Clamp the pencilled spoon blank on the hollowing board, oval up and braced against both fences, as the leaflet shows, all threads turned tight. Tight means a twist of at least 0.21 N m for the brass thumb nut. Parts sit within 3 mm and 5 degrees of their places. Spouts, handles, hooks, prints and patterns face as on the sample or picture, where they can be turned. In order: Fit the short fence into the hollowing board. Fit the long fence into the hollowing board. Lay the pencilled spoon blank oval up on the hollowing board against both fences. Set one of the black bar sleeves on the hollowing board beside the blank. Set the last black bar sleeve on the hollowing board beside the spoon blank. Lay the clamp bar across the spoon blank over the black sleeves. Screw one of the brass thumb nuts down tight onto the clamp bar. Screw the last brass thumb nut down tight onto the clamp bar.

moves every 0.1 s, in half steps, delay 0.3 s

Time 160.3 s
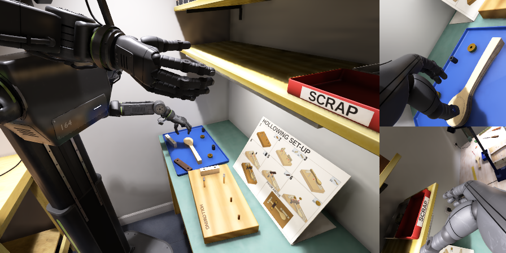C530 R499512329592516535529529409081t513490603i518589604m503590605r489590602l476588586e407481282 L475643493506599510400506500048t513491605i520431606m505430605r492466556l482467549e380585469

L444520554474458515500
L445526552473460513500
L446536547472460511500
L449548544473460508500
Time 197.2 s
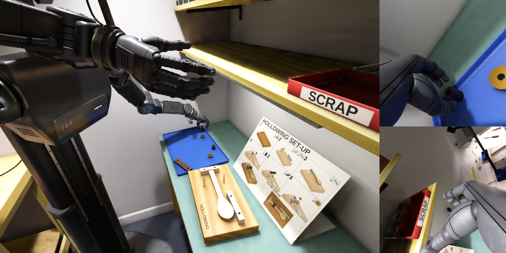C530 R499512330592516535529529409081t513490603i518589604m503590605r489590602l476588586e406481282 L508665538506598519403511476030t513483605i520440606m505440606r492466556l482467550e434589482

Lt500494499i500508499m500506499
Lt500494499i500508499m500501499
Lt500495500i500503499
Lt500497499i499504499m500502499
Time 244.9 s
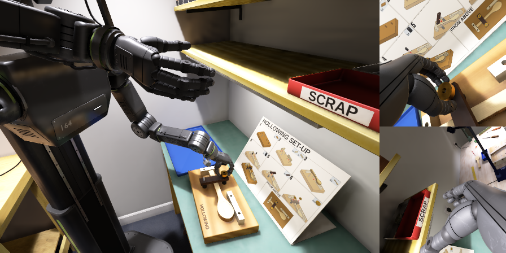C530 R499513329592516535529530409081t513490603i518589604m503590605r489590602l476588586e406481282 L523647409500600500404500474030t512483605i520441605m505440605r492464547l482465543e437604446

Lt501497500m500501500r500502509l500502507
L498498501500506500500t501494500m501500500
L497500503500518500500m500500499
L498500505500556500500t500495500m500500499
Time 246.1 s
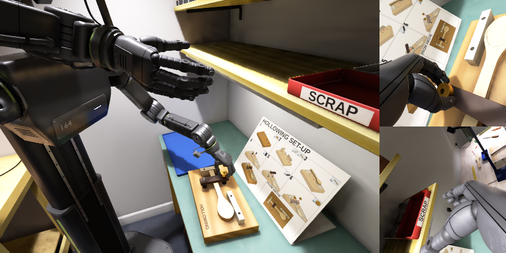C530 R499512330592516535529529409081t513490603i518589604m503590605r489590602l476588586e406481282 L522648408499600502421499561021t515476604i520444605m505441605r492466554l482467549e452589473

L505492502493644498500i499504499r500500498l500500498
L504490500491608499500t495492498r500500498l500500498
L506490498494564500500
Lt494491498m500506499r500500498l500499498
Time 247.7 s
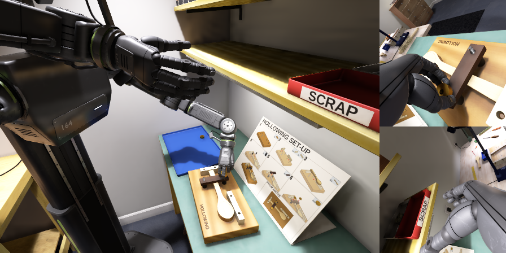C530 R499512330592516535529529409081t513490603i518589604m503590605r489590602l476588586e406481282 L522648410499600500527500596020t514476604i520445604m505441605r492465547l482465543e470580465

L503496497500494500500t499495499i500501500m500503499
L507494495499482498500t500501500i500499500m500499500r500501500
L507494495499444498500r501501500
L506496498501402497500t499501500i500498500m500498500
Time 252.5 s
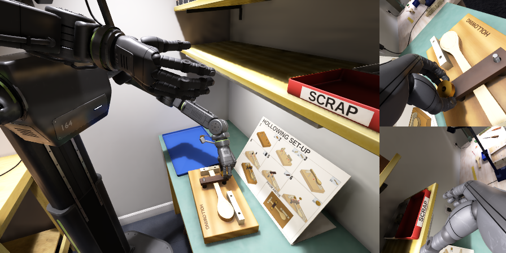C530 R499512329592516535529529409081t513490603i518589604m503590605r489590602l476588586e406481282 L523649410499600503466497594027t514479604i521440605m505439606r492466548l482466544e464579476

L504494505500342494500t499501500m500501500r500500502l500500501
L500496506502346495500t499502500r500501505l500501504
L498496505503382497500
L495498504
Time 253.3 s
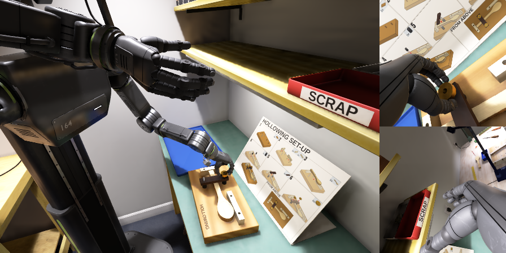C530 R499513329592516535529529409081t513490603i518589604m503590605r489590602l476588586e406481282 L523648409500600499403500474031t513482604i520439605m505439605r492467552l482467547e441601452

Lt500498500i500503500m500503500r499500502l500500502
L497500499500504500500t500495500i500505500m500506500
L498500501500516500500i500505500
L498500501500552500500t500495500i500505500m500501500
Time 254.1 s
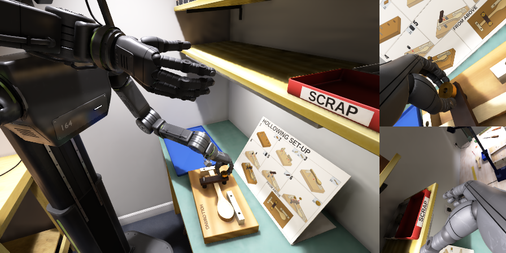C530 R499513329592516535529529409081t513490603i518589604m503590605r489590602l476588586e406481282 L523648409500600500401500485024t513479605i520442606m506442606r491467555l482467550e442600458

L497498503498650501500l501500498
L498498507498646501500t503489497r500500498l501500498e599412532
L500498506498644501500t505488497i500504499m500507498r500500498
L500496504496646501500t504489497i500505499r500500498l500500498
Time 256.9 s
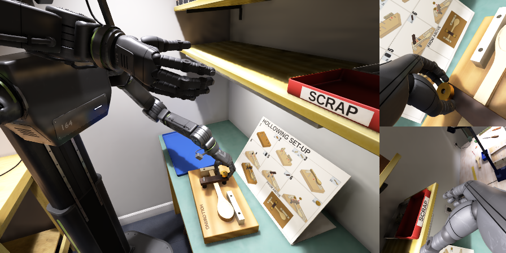C530 R499512330592516535529529409081t513490603i518589604m503590605r489590602l476588586e406481282 L523648409498600500401498516031t512483604i520439605m505439605r492466549l481466544e447594467

Ll500500503
Lr500500502
Lr500500502l500500501
L498498501t501499500i500501500m500501500r500500504l500500502
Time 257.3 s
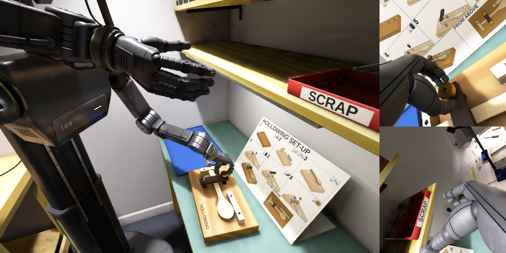C530 R499513329592516535529529409081t513490603i518589604m503590605r489590602l476588586e406481282 L523648409500600500404500472031t512483604i520439605m505438605r492466552l482467548e441601452

L498498501500504500500t501495500i500505500m500505500r500500503
L500498500500510500500
L501500502500544500500t500496500i500505500m500505500
L499500503500586500500t500499500i500499500m500499500e523464592
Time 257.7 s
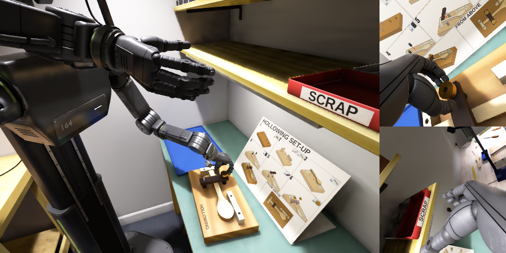C530 R499512329592516535529529409081t513490603i518589604m503590605r489590602l476588586e406481282 L523648409500600501404500472029t513481604i520440605m505439605r492466555l482467550e441601452

L500500504500622500500t500497499i499502499m500502499
L497498503498642501500t500492498i499503499m500504498r500500498l501500498
L499498503498650501500t500489497i499506499m500506498
L499496503496652501500r500500497
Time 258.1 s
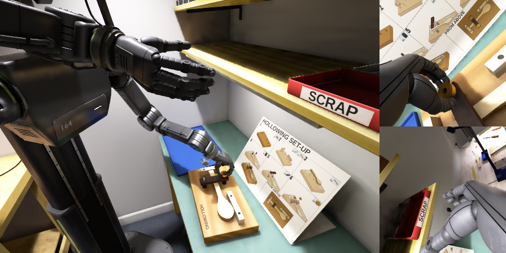C530 R499513329592516535529529409081t513490603i518589604m503590605r489590602l476588586e406481282 L523648409500600501400500498025t513480605i520442605m505441605r492466556l482467550e442600457

L500496506496648501500t501489498l501500498
L503496507496644500500r500500498
L504494505496644500500m500506499r500500498l500500498
L501494502495648498500r500500498l500500498
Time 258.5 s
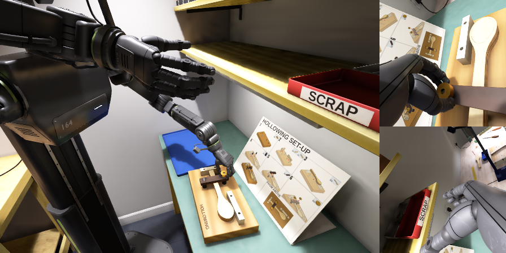C530 R499512330592516535529529409081t513490603i518589604m503590605r489590602l476588586e406481282 L522649409499600502431498572023t512479604i520444605m505442605r492466553l483467548e455586475

L499494498493624498500i499507498r500500498
L499494498492582501500
Lm500506498r500500498l500499498
L497494499498516501500
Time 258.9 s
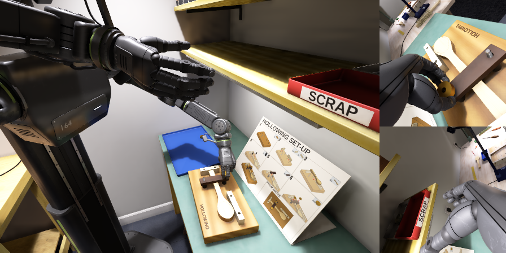C530 R499513329592516535529529409081t513490603i518589604m503590605r489590602l476588586e406481282 L523648410501600502509498600023t514478604i520442605m505442605r492467551l483467546e470578470

hold
Lt498494498i500504499m500503499r499499499l500499499
hold
L497496499500496500500t499497499i500502499m500502499r500499500
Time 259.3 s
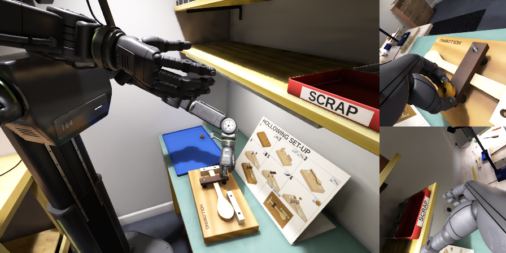C530 R499512330592516535529529409081t513490603i518589604m503590605r489590602l476588586e406481282 L523648410500600499527501596023t515478605i520443605m505442605r492467549l482466544e472577466

L497496499500490500500t501499500i499500500m501500500r501501501l500501500
L498498501500460500500t501500500i500499500m500499500
L498498501502418499500t501501500i500498500m500498500
L497500503502382499500t500502500i500497500m499497500
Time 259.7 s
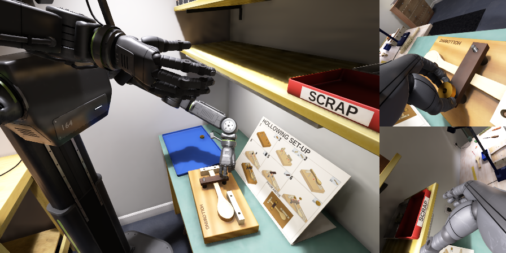C530 R499512330592516535529529409081t513490603i518589604m503590605r489590602l476588586e406481282 L523648409500600500526500597024t514479604i520443605m505442605r492466548l482465543e472577466

L494498500500364500500i500497500m500497500e437512564
L492496497497356497500e423536539
L495494493494354496500i499499500
L500492494495350493500
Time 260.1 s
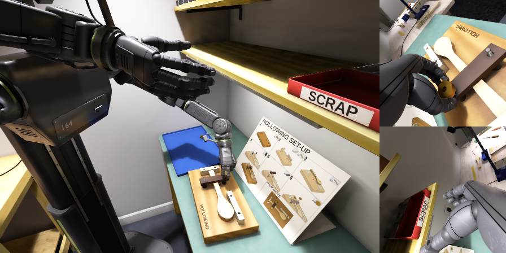C530 R499512329592516535529529409081t513490603i518589604m503590605r489590602l476588586e406481282 L523649410499600503474497596030t514481604i520439605m505439605r493467549l482467543e465578475

L504492499497346493500i500501500
L504494505500342494500t500501500r500500501l500500501
L503496507500340496500t499501500r499500503l500500503
L498496507500366496500
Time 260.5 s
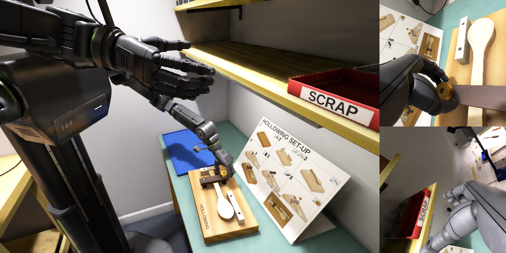C530 R499512330592516535529529409081t513490603i518589604m503590605r489590602l476588586e406481282 L522649409498600501419498558031t514482605i519438605m505438605r493467549l482467543e455585476

L495498504503410497500l500501504
Lt499500500r500499503
Lr500499503l501500503
hold
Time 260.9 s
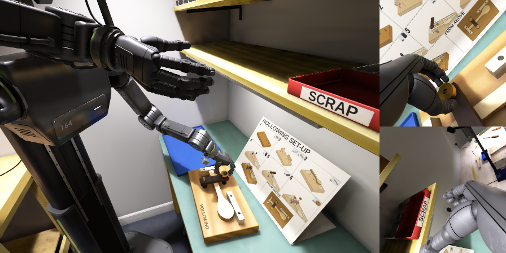C530 R499512329592516535529529409081t513490603i518589604m503590605r489590602l476588586e406481282 L523648409500600499401500484031t514483605i520439605m505438605r492467552l482467546e443599458

Lr500500502
Ll500500501
L498498501500504500500t500495500i500505500m500505500
L498498501500508500500
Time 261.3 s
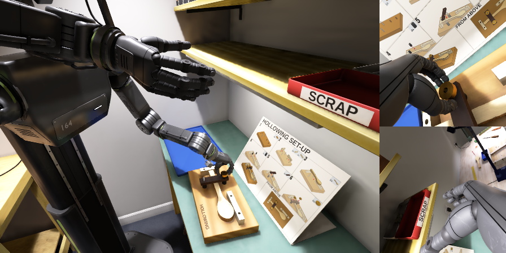C530 R499512329592516535529529409081t513490603i518589604m503590605r489590602l476588586e406481282 L523648410500600500404500471031t513483604i520439605m505438605r492466555l482467549e441601452

L498498501500536500500t500495500i500505500m500505500
L498500501500578500500t500498500i500499500m500501500
L499500503500616500500t500496499i499502499m500502499r500500499e540444618
L499498503498640501500t500491498i499504499m500504498r500500498l500500498
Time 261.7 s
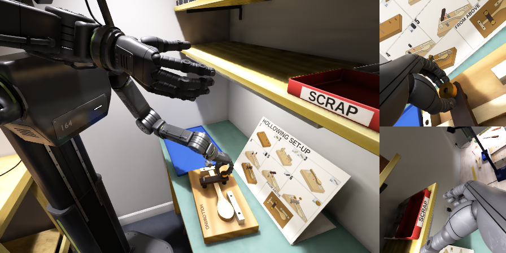C530 R499513329592516535529529409081t513490603i518589604m503590605r489590602l476588586e406481282 L523648409500600501403500476025t513479605i520442606m505442606r492466556l482467550e442601453

L499498503498650501500t500488497i499506499m500506498r500500497
L498498505496652501500l501500498
L500498506498650501500i500505499m500507498r500500498l501500498
L504496509498644501500r500500498
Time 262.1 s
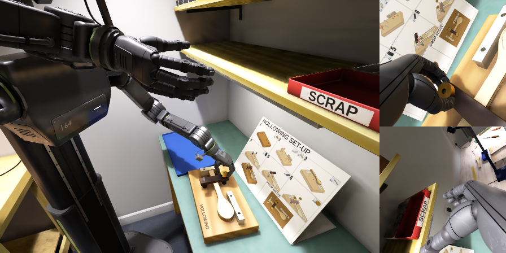C530 R499512330592516535529529409081t513490603i518589604m503590605r489590602l476588586e406481282 L523648409500600502410499543023t513478604i520444605m505442605r492466554l482467549e450591471

L505494507497644499500r500500498l500500498
L503494503494648500500r500500498l500500498
L500494500492632501500
L500492500492590501500t497490497r500500498l500500498
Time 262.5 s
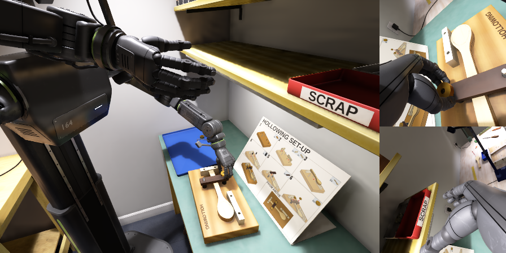C530 R499513330592516535529529409081t513490603i518589604m503590605r489590602l476588586e406481282 L522649409499600503459497591021t514477604i520444605m505442605r492466552l483467547e462579477

L499494498494548500500
L499494498
Lr500499499l500499499
hold
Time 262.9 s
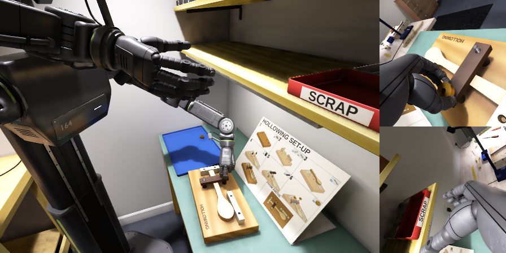C530 R499513329592516535529529409081t513490603i518589604m503590605r489590602l476588586e406481282 L523649410500600500524500597022t515477604i520444605m505442605r492467549l482467544e472577467

hold
L499496498500494500500t498494499i499503500m500504499
L500496500500482500500t500499500i500501500m500501500r500501500l500501500
L500496500502444499500t500501500i500499500m500499500
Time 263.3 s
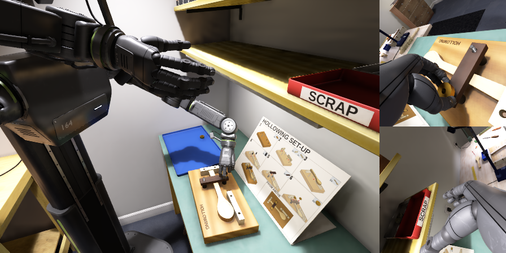C530 R499512330592516535529529409081t513490603i518589604m503590605r489590602l476588586e406481282 L523648410500600499527501596022t514478604i520444605m505442605r492466548l482466544e472577466

L500498500502402499500t500501500i500498500m500498500
L498498501502372499500t500502500i500497500m500497500
L496498500497360499500t500502500i500497500m500497500e430522556
L494496496495356498500t500502500
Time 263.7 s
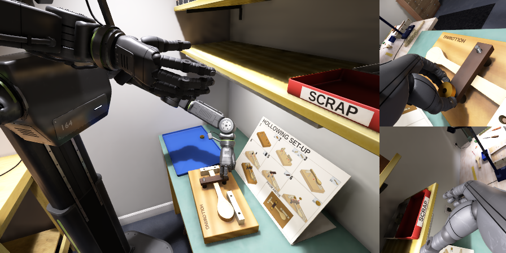C530 R499513329592516535529529409081t513490603i518589604m503590605r489590602l476588586e406481282 L523648410500600501503499600025t515479605i521442606m505441606r492467548l482467544e469577471

L495494493494352496500
L500492496496348495500t499501500r500500501l500500501
L503492501500344494500t499501500r500499504l500499503
L502494506502340493500i499500500l500500503
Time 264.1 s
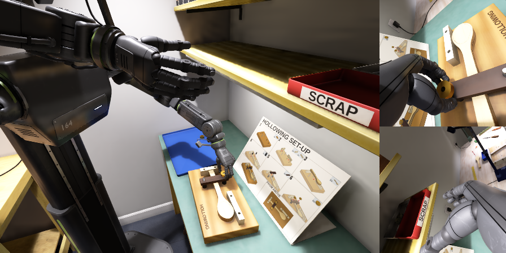C530 R499512330592516535529529409081t513490603i518589604m503590605r489590602l476588586e406481282 L522649409498600501434497575030t514481605i521439606m505438606r492467548l482467544e458583477

L500496506502344495500t499501500r500500503
L498498505502382495500l500500501
L495498504503428497500m500501500r499500503l501500503
hold
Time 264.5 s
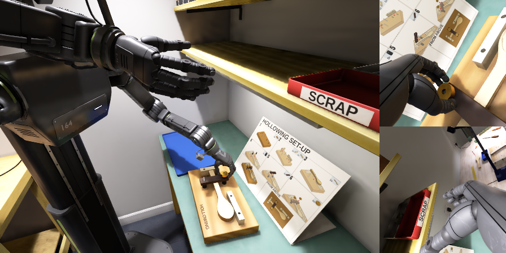C530 R499512329592516535529529409081t513490603i518589604m503590605r489590602l476588586e406481282 L523648409499600500401499512031t514482605i520439606m505438606r492466552l482467546e447594467

Lr500500502l500500501
Lr500500501l500500501
hold
L498500501500502500500t499498500i500503500m500503500
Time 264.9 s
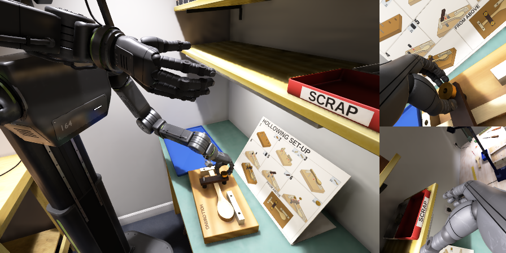C530 R499513329592516535529529409081t513490603i518589604m503590605r489590602l476588586e406481282 L523648409500600500404500471031t513482605i520439606m505439606r491466555l482467549e442601453

L498500501500506500500t499495500i500506500m500506500
L498500501500516500500
L499500503500552500500t500495500i500501500
L497500503500594500500t500498499i500503499m500502499
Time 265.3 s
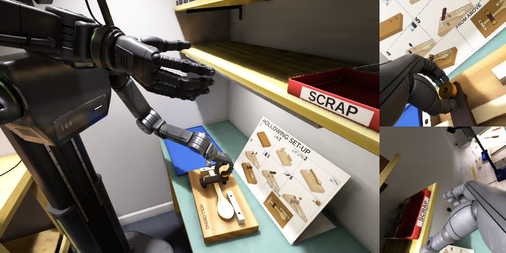C530 R499512329592516535529529409081t513490603i518589604m503590605r489590602l476588586e406481282 L523648409500600500404501471027t513481605i520441606m505441606r492466555l482467550e442601452

L496500501500628500500t501493498i500505498m500504498r500500499l500500499
L498498501498644501500t501489497i499508498m500506498r500500497l500500498
L497498499498650501500t501488497l501500498
L496498501496648501500m500507498l501500498
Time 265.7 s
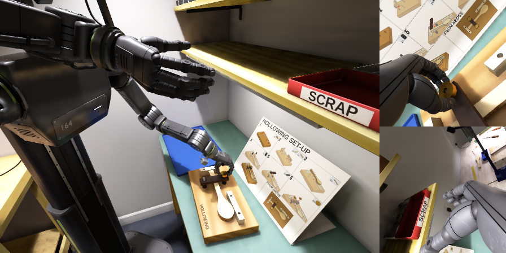C530 R499512329592516535529529409081t513490603i518589604m503590605r489590602l476588586e406481282 L523648409500600501401500511024t513479604i520442606m505443606r492466555l482467550e445597464

L498498505498644501500r500500498l501499498
L500498506498640501500t505489498r500500498l500500498
L500496504498642501500r500500498l500500498
L498496501496646500500
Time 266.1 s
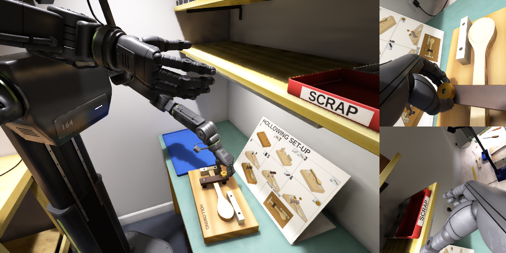C530 R500512330592516535529529409081t513490603i518589604m503590605r489590602l476588586e406481282 L523649409500600501440499580022t510478604i520444605m505443605r492466552l483467547e460581477

L496494500494620500500t501490498i499508498r500500498l500500498
L496494500492578501500
L496496500
Lt501489497r500499498l500499499
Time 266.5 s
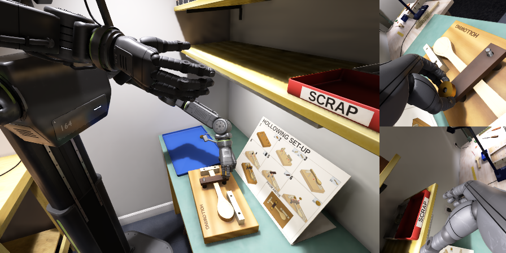C530 R499513329592516535529529409081t513490603i518589604m503590605r489590602l476588586e406481282 L523649410501600502503498600022t513478604i520442605m505443605r492467550l482467545e468577473

hold
hold
L496496500502494499500t501490498m500506498
L496498500502482499500t501496499i500503499m500503499
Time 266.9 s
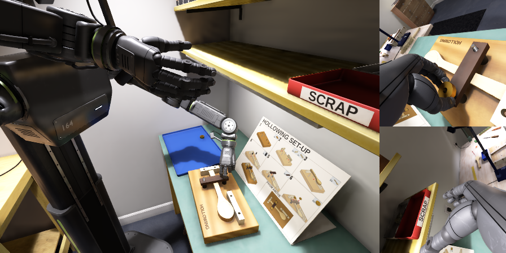C530 R499513330592516535529529409081t513490603i518589604m503590605r489590602l476588586e406481282 L523648409500600499527501596022t512478604i520443605m505443606r492466548l482466544e472577466

L496498501503442501500t501500500i500499500m500499500
L496498501503402501500t501501500
L496498501500372500500t501502500i500498500m500498500
L496498500499360498500t500502500i500498500m500498500e431520555
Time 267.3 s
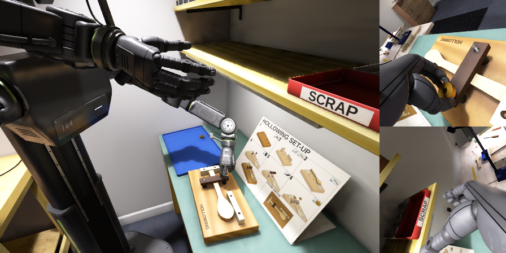C530 R499513329592516535529529409081t513490603i518589604m503590605r489590602l476588586e406481282 L523648409500600500522500598023t512478604i520443605m505443606r492466548l482466543e472577467

L496496495497354497500t500503500i500497500m500498500
L497494493494350496500i499498500m500499499
L502492495495346493500t500502500
L504490500497342493500i499500500m500501499
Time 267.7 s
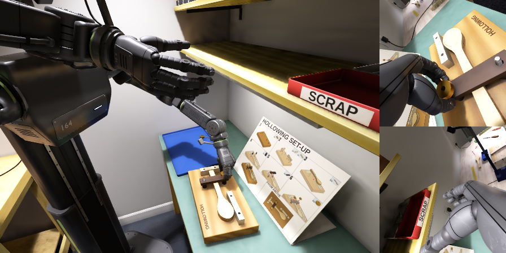C530 R499512329592516535529529409081t513490603i518589604m503590605r489590602l476588586e406481282 L522649410499600503458497591029t512480604i520439606m505438606r492466548l482466543e465578476

L504490505499340492500i500501500r500500501l500500501
L502492506502344493500r500502502
L500494504502380493500r500501505l500501504
L497494503r500500504
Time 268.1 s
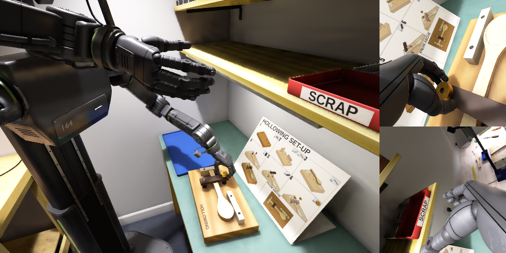C530 R499512330592516535529529409081t513490603i518589604m503590605r489590602l476588586e406481282 L522649409497600501406497533032t512482604i519437606m505438605r492466548l482466543e451590472

Lr500500503l500501502
L497496503501486497500r500500502l500500501
L499498503r500500502l500500501
Lr500499503l501500503
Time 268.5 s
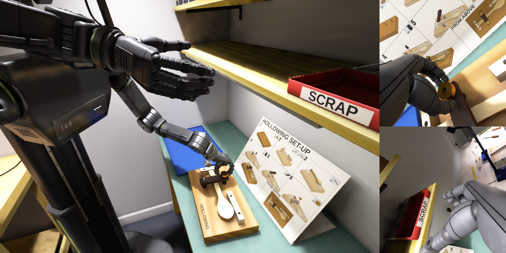C530 R499513329592516535529530409081t513490603i518589604m503590605r489590602l476588586e406481282 L523648409500600500403500474032t512482604i520438606m505438605r492467552l482467547e443601454

hold
Lt500498500i500503500m500502500
L498498501500506500500t500495500i500506500m500505500
L498498501500516500500
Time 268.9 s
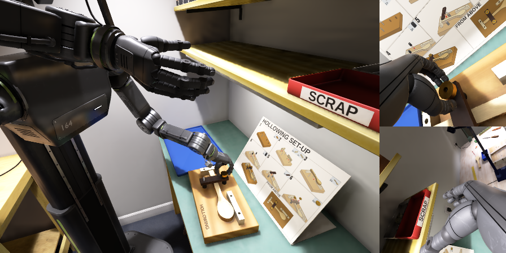C530 R499512330592516535529529409081t513490603i518589604m503590605r489590602l476588586e406481282 L523648410500600501404500471032t512482604i520438606m505438605r492466555l482467549e442601452

L499498503500552500500t500496500m500505500
L499498503500594500500t501500500m500501500
L499500503498628501500t500495499i500504499m500502499r500500499
L498498501498646501500t500490497i500505498m500503498r500500497l500500498
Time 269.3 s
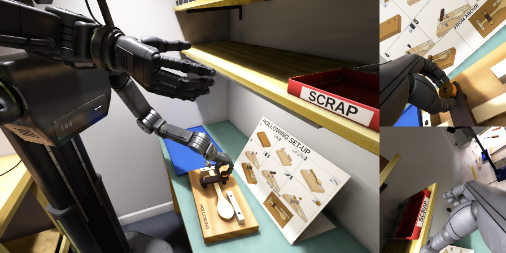C530 R499513329592516535529529409081t513490603i518589604m503590605r489590602l476588586e406481282 L523648409500600501403500476025t512479605i520442606m505442605r492466556l482467550e442601453

L498498501498650501500t500487497i499507498m500505498
L499498503496648501500
L500496506498644501500r500500498l500500498
L503496507497642499500i500505499r500500498
